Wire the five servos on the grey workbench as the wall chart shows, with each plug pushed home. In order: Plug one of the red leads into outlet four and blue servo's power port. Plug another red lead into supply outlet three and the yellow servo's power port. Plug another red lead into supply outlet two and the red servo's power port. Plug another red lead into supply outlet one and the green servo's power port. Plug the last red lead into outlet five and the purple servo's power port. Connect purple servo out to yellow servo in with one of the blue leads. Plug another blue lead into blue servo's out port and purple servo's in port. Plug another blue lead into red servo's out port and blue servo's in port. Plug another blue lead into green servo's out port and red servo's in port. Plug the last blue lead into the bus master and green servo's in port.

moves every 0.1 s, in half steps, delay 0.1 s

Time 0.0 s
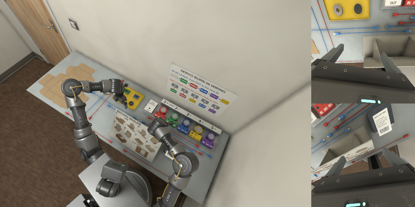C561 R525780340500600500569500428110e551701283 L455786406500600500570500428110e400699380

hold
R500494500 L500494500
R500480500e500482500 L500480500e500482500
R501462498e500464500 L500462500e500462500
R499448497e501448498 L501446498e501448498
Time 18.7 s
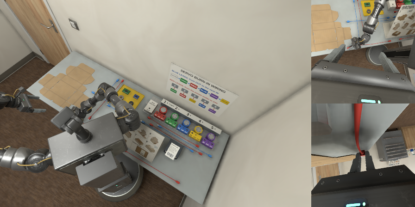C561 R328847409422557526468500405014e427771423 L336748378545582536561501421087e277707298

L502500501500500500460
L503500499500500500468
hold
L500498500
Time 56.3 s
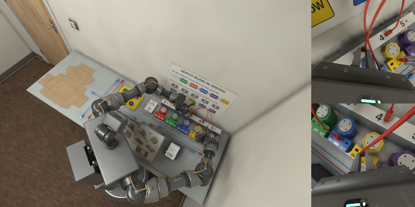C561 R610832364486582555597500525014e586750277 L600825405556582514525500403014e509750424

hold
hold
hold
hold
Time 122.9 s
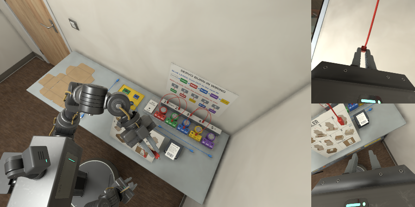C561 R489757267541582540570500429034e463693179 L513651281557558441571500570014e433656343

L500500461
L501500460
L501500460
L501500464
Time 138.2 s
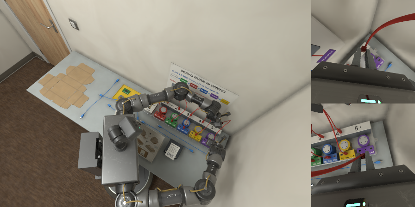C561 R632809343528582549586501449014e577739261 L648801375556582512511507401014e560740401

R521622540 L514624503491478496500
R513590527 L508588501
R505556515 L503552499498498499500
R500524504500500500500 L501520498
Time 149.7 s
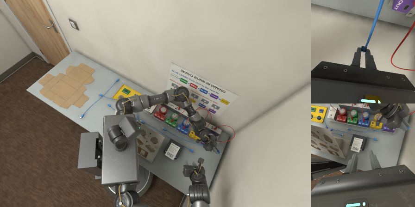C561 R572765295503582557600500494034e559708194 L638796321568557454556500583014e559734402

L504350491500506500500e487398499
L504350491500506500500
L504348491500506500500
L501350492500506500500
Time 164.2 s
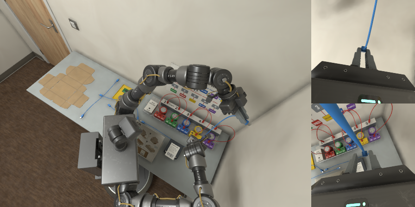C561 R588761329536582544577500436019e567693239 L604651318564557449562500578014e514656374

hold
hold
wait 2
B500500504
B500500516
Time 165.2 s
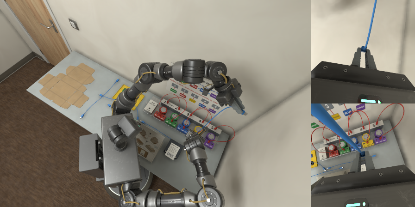C561 R584762346530582549585500447014e574693253 L601651336570557458551500586014e504656380

L496500505 B501500572
R500500500 B500500569
B501500563
L499498497 B501500551
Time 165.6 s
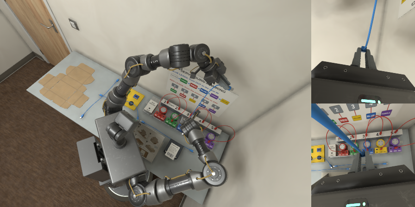C561 R574762370520582553594500465014e582693277 L591651364577557472534500594014e488656388

B501500537
R501498496 L502500494 B501500520
R502498494 L503500493 B496500506
L505500491 B482500500
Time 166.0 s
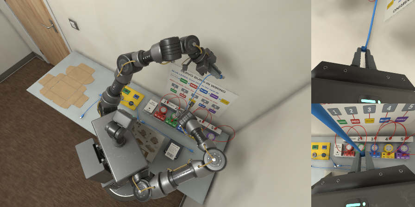C561 R568761378516582555596500472014e584693286 L587651374579557478526500597014e482656389

L498498493 B467500496
B460501491
B464501490
B476501492
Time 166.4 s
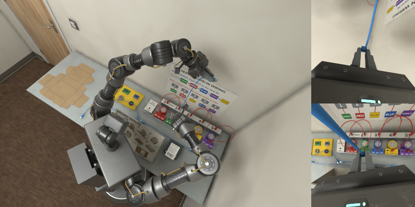C561 R554761371516582555596500473014e572693280 L572650366580557479526500597014e469656382

R510506502
hold
hold
R503502503500500500500
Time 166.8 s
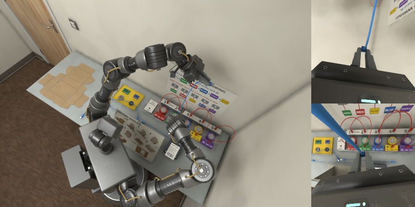C561 R556763369516582555596501471014e569693276 L575652365578558478527501596014e468656380

hold
hold
hold
hold
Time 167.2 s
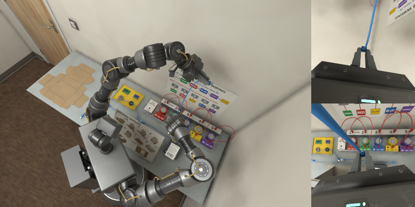C561 R553761368517582555596500471014e569693277 L571650364579557478527500596014e468656381

hold
hold
hold
B500500500
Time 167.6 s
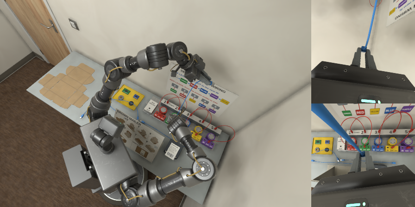C561 R554762369516582555596500471014e569693277 L573651364579557478527500596014e468656381

hold
hold
L506520502490494505500
R503502499 L505544504479486511500
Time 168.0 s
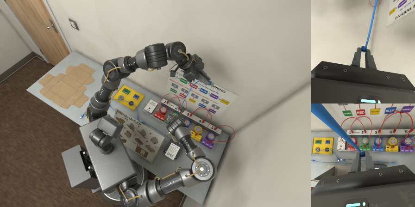C561 R554762369516582555596500471014e569693277 L573652364579557478526502597014e468656381

R514506492500502500500 L506582507460470519500
R533512483 L506610511445458526500
R568524464500506500500 L510636513434450532500
R596536447500508500500 L513646511429446535500
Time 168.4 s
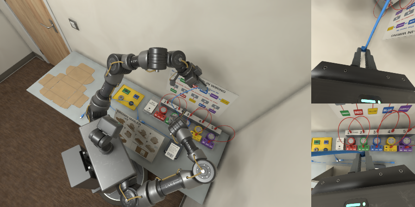C561 R560763366518582555595500470014e572696272 L574671366575562477499536593014e471663397

R618546434500510500500e538544418 L514650508428442536500
R624546430500512500500 L513648505430440537500
R625546426500512500500 L510648506432438538500
R625546426500512500500 L509648510434438539500e543586555
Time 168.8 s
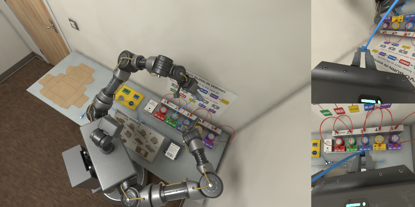C561 R583772353521582553593500463014e580705256 L577700367569568475455567558014e480679413

R626548429500512500500 L510648513434436539500e541586548
R626548429500512500500 L511648511435434539500
R626548429501512498500 L509650510437432540500
R626550431501512498500e507542453 L509650510439432541500
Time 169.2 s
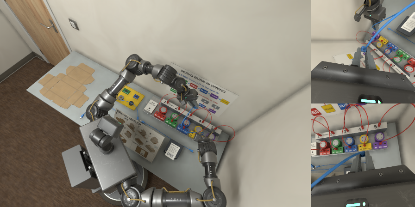C561 R608782339525582552590500456014e583715243 L579728369563573474424565501014e488696421

R620562446501512498500e508542475 L509648510442430540500
R611576462500510500500 L512646509444430540500
R596594490500508500500 L511646511447430537500
R582608515501506498500 L515650512451434537500
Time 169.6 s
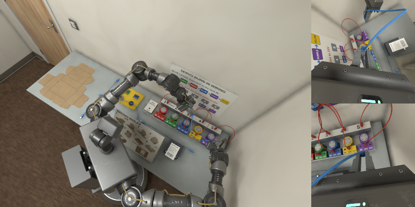C561 R631798332528582550587501450014e585725242 L581760371554579472426529439014e495716425

R564622540 L516650513460442532500
R547624555e504582589 L520648514466452527500e514596501
R534622556e497580591 L525648514476464518500
R524610550 L532644510484474513500
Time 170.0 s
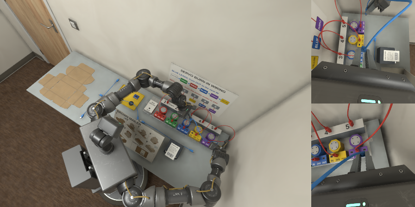C561 R640819340529582550586500449014e586740257 L585786374550582471444505418014e498735425

R513582533 L538640502
R505552519 L545634494497494501500
R501522509 L546620486
L544606481501500498500
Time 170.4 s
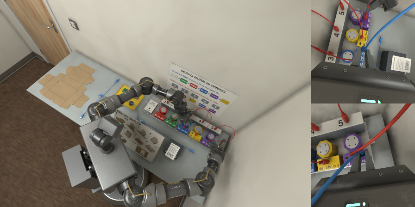C561 R642831344529582550586500449014e584750265 L593812373549582471449499414014e503751419

L544594476
L541588477
L533566481
L522544487
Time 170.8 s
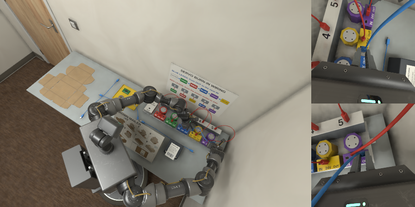C561 R642831344530582550586500449014e584750265 L600829369549582471449499414014e508760408

L511518494
hold
hold
hold
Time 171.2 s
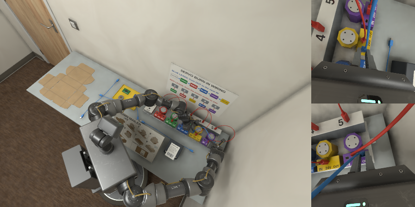C561 R642831344529582550586500449014e584750265 L601832369549582471449500414014e509762405

hold
hold
R502500501497500501500 L502500501
R505502504497500503500 L503502503
R506504507497502503500 L505504504500498500500
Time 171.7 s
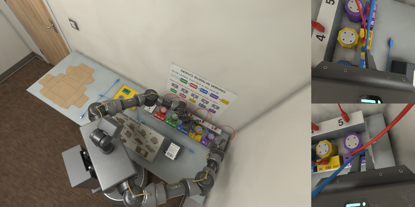C561 R643831344529582549586500449014e584750267 L602832369549582471449500414014e509762405

R503506503 L503506503
R502508501 L501510503
R500510500 L500510500
R497512501 L498512499
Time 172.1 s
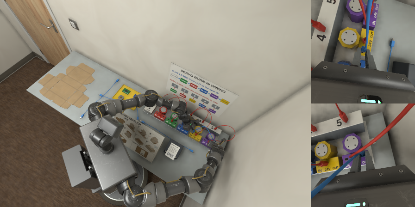C561 R643833345529583548586500448014e583751269 L602833369549582471450500414014e509763404

R497512501 L498512499
R500512500 L500512500
R502512501 L500512500
R502516501 L500514500
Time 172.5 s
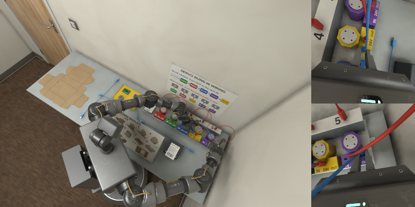C561 R643834345529583548586500448014e583752270 L602835369549582471450500414014e509764404

R502518501 L500518500
R501520503 L502520501
R501520503 L503520499
R501526503 L503522499
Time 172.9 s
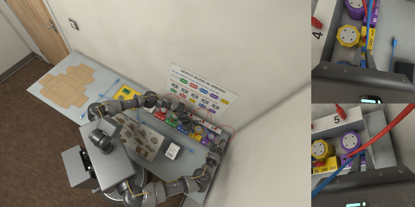C561 R643835345529583548586500448014e583754270 L602836369550582471450501414014e509765403

R501530503 L503526499e504502491
R501532503 L503530499
hold
hold
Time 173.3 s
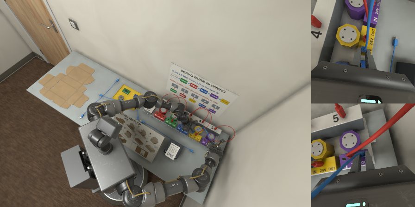C561 R643837345530582549586500448014e583755270 L602838369551581471450501414014e509765403

R501518503 L502516501
R501514503 L502512501
R501510503 L502508501
R502506501 L503502499
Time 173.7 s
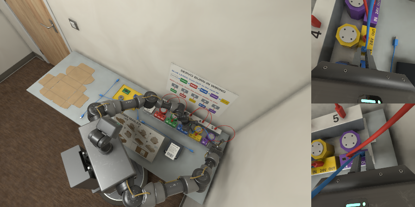C561 R643837345530582549586500448014e583754270 L602838369550581471450501414014e509765403

R502502501 L501498498
R502498501 L500494500
hold
L500494500
